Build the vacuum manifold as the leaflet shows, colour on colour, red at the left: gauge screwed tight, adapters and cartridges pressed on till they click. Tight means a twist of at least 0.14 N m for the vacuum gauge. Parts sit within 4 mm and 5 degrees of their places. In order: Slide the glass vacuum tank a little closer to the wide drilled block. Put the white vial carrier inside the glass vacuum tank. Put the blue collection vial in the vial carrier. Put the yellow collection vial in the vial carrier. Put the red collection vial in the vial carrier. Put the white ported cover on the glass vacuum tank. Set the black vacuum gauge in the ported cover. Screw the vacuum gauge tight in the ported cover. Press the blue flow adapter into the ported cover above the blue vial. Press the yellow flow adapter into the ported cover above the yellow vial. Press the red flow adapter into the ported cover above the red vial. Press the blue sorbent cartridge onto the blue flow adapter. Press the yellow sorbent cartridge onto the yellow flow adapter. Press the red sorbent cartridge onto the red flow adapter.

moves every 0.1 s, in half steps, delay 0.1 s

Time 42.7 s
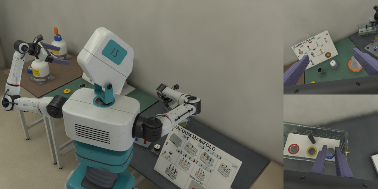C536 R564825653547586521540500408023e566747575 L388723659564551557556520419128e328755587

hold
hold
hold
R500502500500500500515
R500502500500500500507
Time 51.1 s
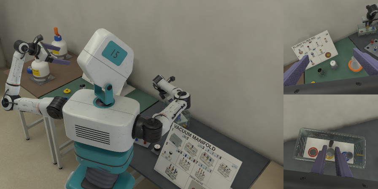C536 R558819667547586521540500408022e554746585 L388724659564551557556520419128e328755587

R500512500
R500512500
R500512500
R500510500
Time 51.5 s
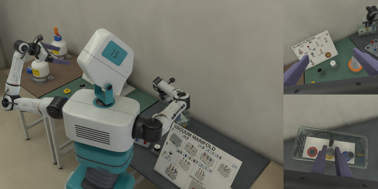C536 R558822667547586521540500408022e554747585 L388723659564551557556520419128e328755587

R500510500
R500510500
R500512500
R500512500
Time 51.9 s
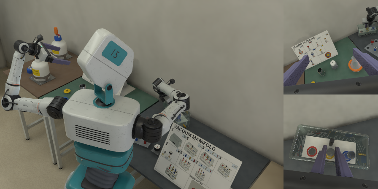C536 R558824667547586521540500408022e553748585 L388723659564551557556520419128e328755587

R500510500
R500506500
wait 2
R500504500500498500515
R500504500500498500507
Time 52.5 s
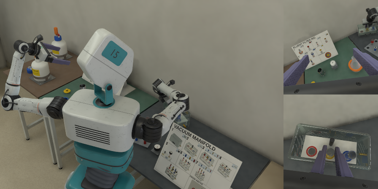C536 R558826667547586521540500408022e553749585 L388723659564551557556520419128e328755587

R500504500500500500500
hold
R498490499
R491466495e507474498
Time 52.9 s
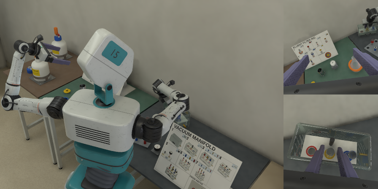C536 R558826667547586521540500408030e553750585 L388724659564551557556520419128e328755587

R485444493
R482434491500498500500
R474446487500490500519
R465470482500478500500
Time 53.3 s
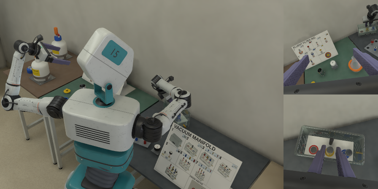C536 R555816666547586522541501409029e555743585 L388724659564551557556520419128e328755587

R459492477498468499500
R456504475498464499500
R456508475499464502500
R455508473499464502500
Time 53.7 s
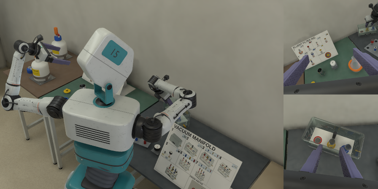C536 R547812661542585531560500420048e562740580 L388724659564551557556520419128e328755587

R455508473500464500500
R453508475500464500500
R455508473497466500500
R455508473499464502500
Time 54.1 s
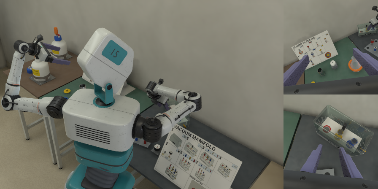C536 R537814656531585541579500439048e567740575 L388723659564551557556520419128e328755587

R455508473499464502500
R454508471500464500500e515494484
R453508472500464500500
R453506472499464502500
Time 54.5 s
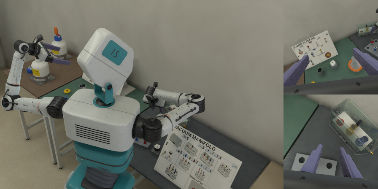C536 R527816650519586548593500463048e571740572 L388724659564551557556520419128e328755587

R453508472499464502500
R454510471500466500500
R459508474500468500500
R468506479499474502500
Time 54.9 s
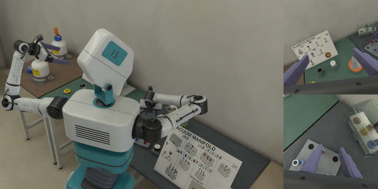C536 R517817643506586551599500489048e573741569 L388723659564551557556520419128e328755587

R480504486499484502500
R489502494
R496500499500498500500
hold
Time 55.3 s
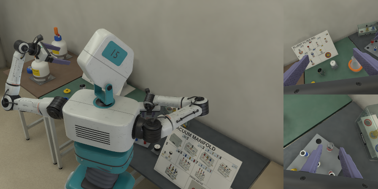C536 R512818640499586551600500502048e574741567 L388723659564551557556520419128e328755587

hold
R501516511
R501534521e485512516
R500542526
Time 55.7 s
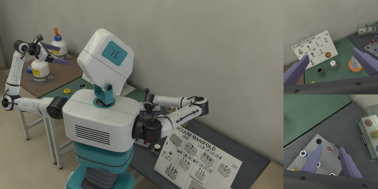C536 R512819641499586551600500502048e574742568 L388723659564551557556520419128e328755587

R500538523
R499534517
R499522514
R501512508
